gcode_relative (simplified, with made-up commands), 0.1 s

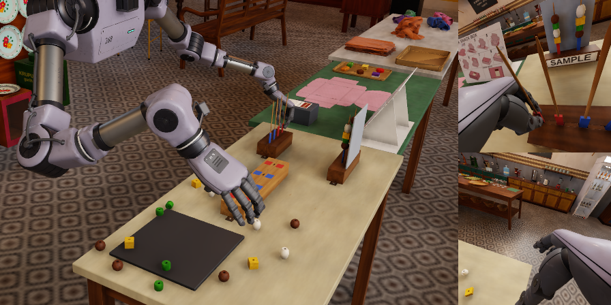R 549 -401 334, 4 37 -93, 97 -23 -6, 96, tips 15 -12 123, 26 105 124, 5 106 125, -16 106 122, -40 102 103. L 437 642 82, 4 -26 -96, -94 -34 6, 0, tips 15 -39 125, 21 -54 126, 5 -44 74, -11 -40 66, -27 -38 60. Base. Camera 795 -1260 857, -26 86 -43, 95 32 6

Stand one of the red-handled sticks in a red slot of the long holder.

T2 G91 G1 X0.1 Y0.1 Z3.7 A0.0 B0.0 C0.0 S0.5
T2 M100 (thumb) 0.3 -2.9 -0.8
T2 M100 (index) -0.5 3.0 -1.3
T2 M100 (middle) 0.0 0.0 -1.5
T2 M100 (ring) 0.0 -0.5 -2.2
T2 M100 (little) 0.0 0.0 -2.1
